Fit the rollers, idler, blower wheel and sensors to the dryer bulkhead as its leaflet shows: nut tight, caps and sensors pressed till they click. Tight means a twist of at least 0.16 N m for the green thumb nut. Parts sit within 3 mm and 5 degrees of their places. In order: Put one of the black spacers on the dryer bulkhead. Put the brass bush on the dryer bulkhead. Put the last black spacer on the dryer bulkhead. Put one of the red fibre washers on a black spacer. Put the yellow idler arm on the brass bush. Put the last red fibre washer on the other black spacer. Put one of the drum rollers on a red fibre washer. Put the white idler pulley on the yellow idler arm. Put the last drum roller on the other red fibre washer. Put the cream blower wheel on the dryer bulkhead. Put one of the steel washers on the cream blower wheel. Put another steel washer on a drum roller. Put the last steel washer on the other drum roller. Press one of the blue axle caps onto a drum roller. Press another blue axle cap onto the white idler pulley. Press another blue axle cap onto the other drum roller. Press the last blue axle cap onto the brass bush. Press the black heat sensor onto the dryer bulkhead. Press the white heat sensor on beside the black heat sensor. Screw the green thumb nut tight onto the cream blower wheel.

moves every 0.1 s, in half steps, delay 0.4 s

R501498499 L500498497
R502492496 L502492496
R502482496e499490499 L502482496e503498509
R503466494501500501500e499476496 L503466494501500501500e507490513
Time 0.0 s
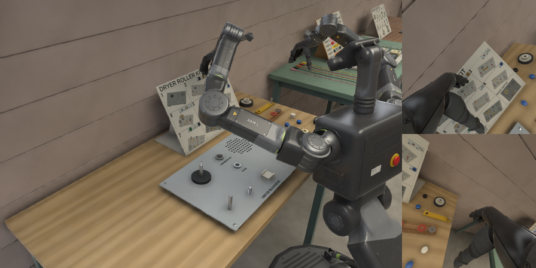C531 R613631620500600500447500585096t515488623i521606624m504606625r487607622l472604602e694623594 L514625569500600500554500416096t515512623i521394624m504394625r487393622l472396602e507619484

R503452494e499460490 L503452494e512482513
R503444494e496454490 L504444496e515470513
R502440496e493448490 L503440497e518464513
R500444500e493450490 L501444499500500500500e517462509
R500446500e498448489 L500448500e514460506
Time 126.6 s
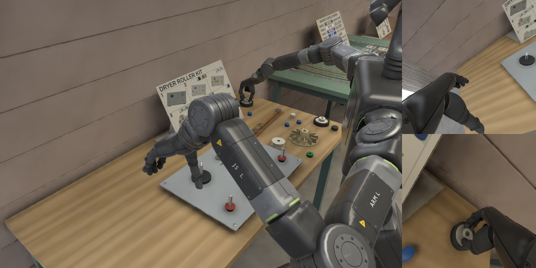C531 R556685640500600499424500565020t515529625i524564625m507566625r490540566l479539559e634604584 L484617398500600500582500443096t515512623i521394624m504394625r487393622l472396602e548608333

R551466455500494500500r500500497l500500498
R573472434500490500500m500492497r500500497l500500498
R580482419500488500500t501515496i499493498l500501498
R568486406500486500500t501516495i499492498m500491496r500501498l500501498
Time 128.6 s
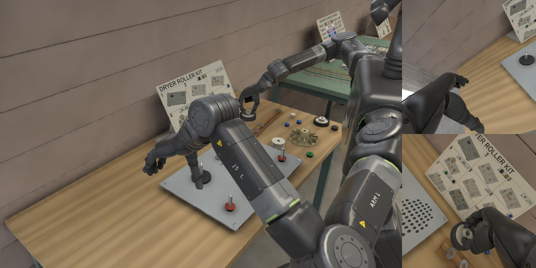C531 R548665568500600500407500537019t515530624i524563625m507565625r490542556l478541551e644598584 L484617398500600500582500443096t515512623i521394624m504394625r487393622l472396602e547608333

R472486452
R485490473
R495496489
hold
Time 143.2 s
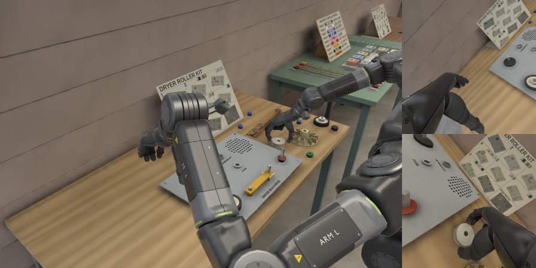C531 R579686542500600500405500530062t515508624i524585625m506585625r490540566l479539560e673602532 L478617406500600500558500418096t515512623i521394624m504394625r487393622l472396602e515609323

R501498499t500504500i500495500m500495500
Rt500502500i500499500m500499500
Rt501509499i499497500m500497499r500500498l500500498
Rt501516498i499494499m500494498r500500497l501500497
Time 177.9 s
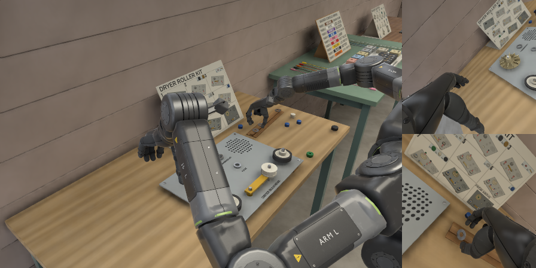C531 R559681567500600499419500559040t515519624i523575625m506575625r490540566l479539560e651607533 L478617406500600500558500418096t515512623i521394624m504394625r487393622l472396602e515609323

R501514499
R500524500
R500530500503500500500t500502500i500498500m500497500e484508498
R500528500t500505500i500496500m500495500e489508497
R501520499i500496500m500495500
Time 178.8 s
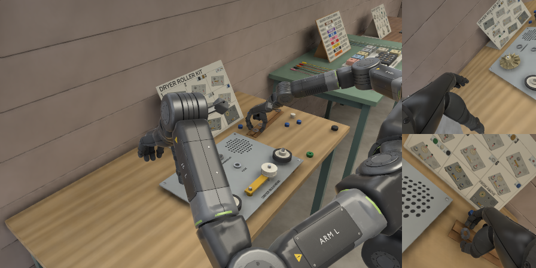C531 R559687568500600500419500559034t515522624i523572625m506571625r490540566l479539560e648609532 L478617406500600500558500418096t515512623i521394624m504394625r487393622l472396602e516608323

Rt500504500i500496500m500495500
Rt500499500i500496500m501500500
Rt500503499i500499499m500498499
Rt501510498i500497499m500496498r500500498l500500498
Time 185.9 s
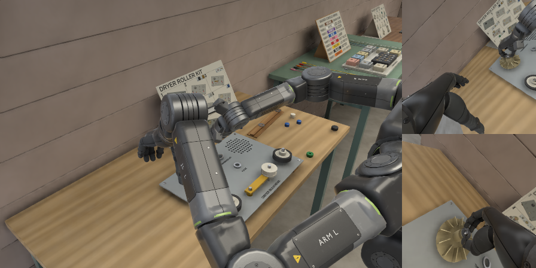C531 R497669481498600501408498540020t515528624i524565625m506562625r489543556l478542551e593606502 L478617406500600500558500418096t515512623i521394624m504394625r487393622l472396602e515608323

R503506500t500504499i499498499m500498499
Rt500499500i500501500m500501500
R504502502t500499500i501501500m500501500
Rt500498500i501502500m500502500
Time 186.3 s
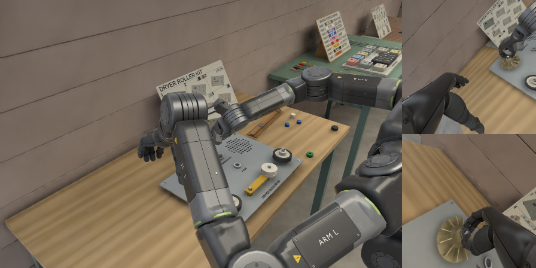C531 R497670481498600501408498540020t515528624i524565625m506562625r489543556l478542551e593606502 L478617406500600500558500418096t515512623i521394624m504394625r487393622l472396602e515608323

Rt500498500i500502500m500502500
Rt500494500i500506500m500507500r500499501l500499501
Ri499507500m500509500r500499504
Ri500505500l501498505
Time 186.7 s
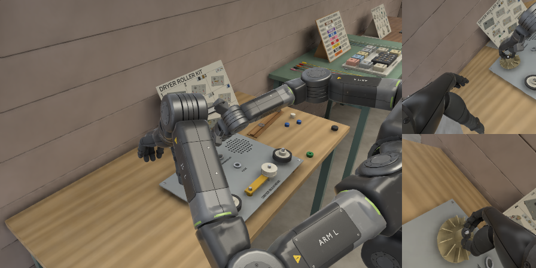C531 R497672481498600501408498540023t515526624i524566625m506564625r489543556l478542551e593607502 L478617406500600500558500418096t515512623i521394624m504394625r487393622l472396602e515608323

Rr500499507l501499504
R507490504t500498500i500501500m500502500
R512480513r500499505l501499503
R526472533r500500502l501499503
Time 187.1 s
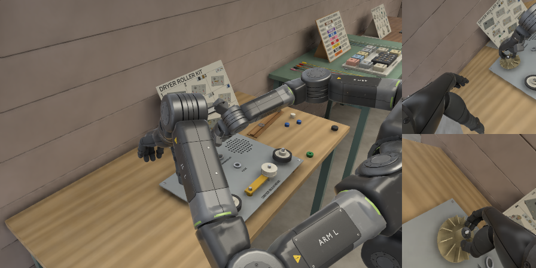C531 R497672481498600501408498540034t515522624i524572625m506570625r490542557l478541551e593607502 L478617406500600500558500418096t515512623i521394624m504394625r487393622l472396602e515608323

R545476559500502500500r500500502
R561484585499506499500l500500502e556484560
R571494598499508499500e567486563
R575500603499508499500e573492560
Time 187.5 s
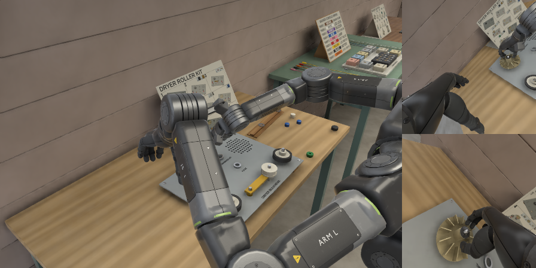C531 R498671481498600501408498540039t515520624i524574625m506574625r490541564l478540556e594606503 L478617406500600500558500418096t515512623i521394624m504394625r487393622l472396602e515608323

R575506600500506500500e573498555
R575508600500506500500e574500549
R575508600501506499500e577500543
R575506600499506499500e577500538
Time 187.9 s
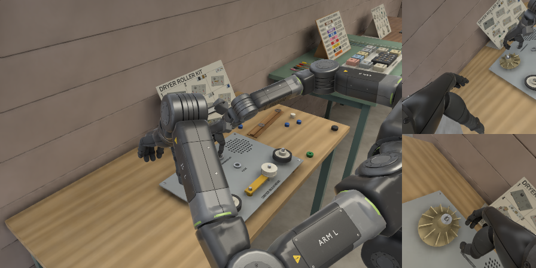C531 R508668496499600501409499542040t515519624i524575625m506575625r490540566l479539559e604603514 L478617406500600500558500418096t515512623i521394624m504394625r487393622l472396602e515608323

R575508600499508499500e574500532
R573510601500508500500e576500528
R573510601500508500500e567500522
R575510603500506500500
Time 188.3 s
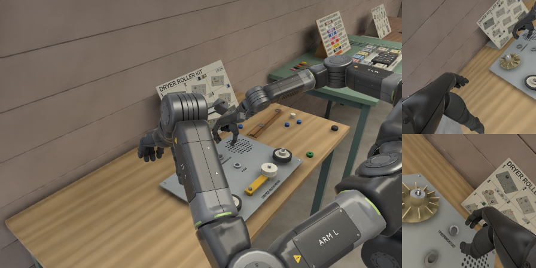C531 R522669516499600501411499546040t515519624i524575625m506575625r490540566l479539559e619603524 L478617406500600500558500418096t515512623i521394624m504394625r487393622l472396602e515608323

R573508601500506500500
R573510598499506499500
R573508601499508499500
R575510603500508500500e548500507
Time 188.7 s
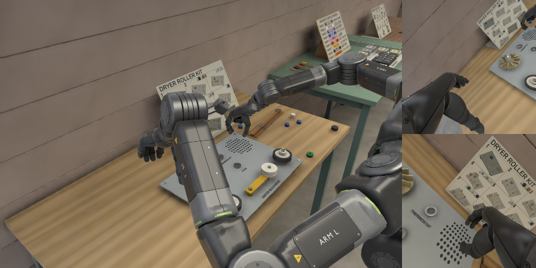C531 R536671535499600501414499551040t515519624i524575625m506575625r490540566l479539559e634603530 L478617406500600500558500418096t515512623i521394624m504394625r487393622l472396602e516608323

R573512601500508500500e542500504
R571514595501506499500e532504502
R560514581500504500500
R548518562500504500500
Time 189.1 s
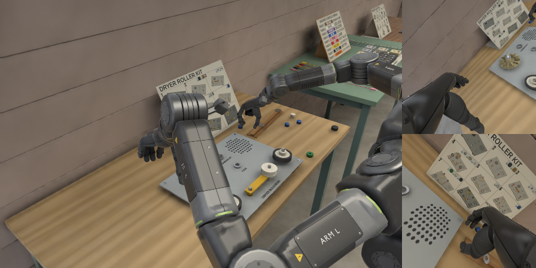C531 R549673555500600500416500554040t515519624i524575625m506575625r490540566l479539559e646604532 L478617406500600500558500418096t515512623i521394624m504394625r487393622l472396602e516608323

R534520542
R519514523
R508508509
hold
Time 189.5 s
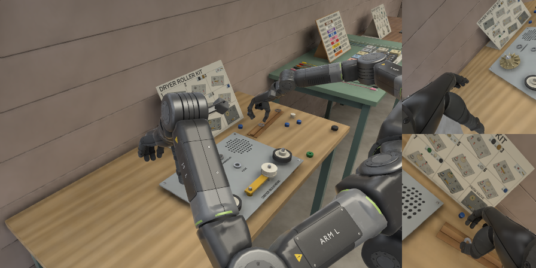C531 R562676574501600500418501558040t515519624i524575625m506575625r490540566l479539559e652605533 L478617406500600500558500418096t515512623i521394624m504394625r487393622l472396602e516608323

hold
hold
hold
hold
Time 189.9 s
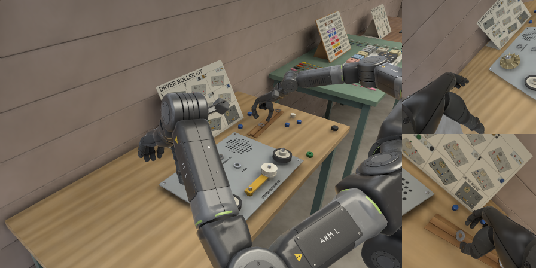C531 R567680580501600500419501559040t515519624i524575625m506575625r490540566l479539559e653607533 L478617406500600500558500418096t515512623i521394624m504394625r487393622l472396602e516608323

hold
R500498497
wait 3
R503506500
R503518500
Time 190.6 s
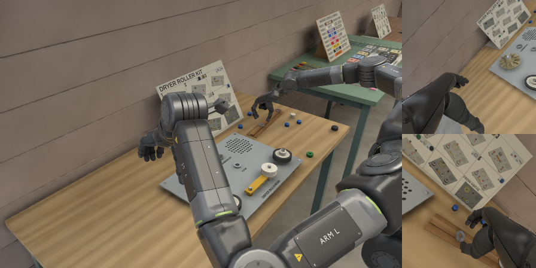C531 R567680580501600500419501559040t515519624i524575625m506575625r490540566l479539559e653607533 L478617406500600500558500418096t515512623i521394624m504394625r487393622l472396602e516608323

R503530497
R503536497501500501500t500502500i500498500m500497500
R504530499t500504500i500496500m500495500
R504522499
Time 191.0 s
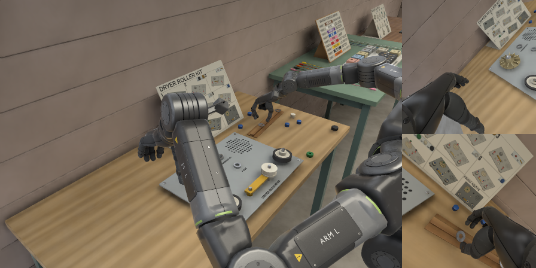C531 R567681580501600500419501559040t515519624i524575625m506575625r490540566l479539559e653607533 L478617406500600500558500418096t515512623i521394624m504394625r487393622l472396602e516608323

R501510499t500504500i500496500m500495500
Rt500503500i500496500m500495500
Rt500503500m500495500
Rt500503500i500496500m500495500
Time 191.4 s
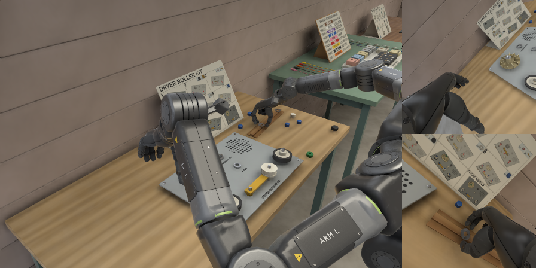C531 R567687579500600500419500559035t515521624i524572625m506571625r490540566l479539559e652611532 L478617406500600500558500418096t515512623i521394624m504394625r487393622l472396602e516608323

Rt500503500i500496500m500495500
Rt500499500m501500499
Ri500496500
Rt500504499i499500500m500497499
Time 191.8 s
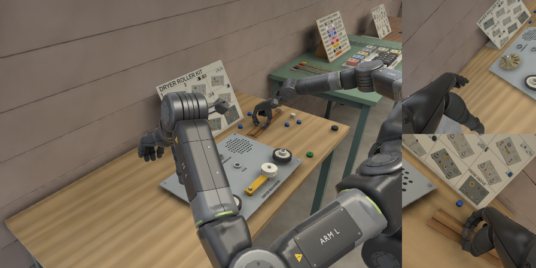C531 R567688579500600500419500559026t515525624i524568625m506565625r490540566l479539559e652611532 L478617406500600500558500418096t515512623i521394624m504394625r487393622l472396602e516608323

Rt501512498i499498499m500494499r500500497l500501498
R503492500t501510498i499499499l501500497
R501482499t501509498i500496499r500500497l501501497
R503472489t501510498i500495499m499494498r500500497l501501498
